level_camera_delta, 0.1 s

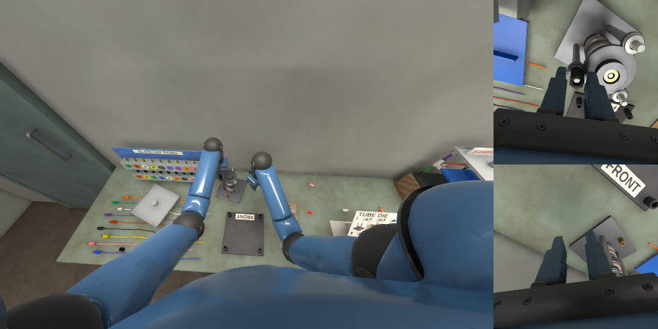R 48 714 395, -4 100 9, -75 3 -66, 28. L -138 728 461, 0 100 0, 100 0 4, 26. Base. Camera 901, 0 81 59, 100 0 0

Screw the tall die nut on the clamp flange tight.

R500500500 L500499500500454500500 B500500500
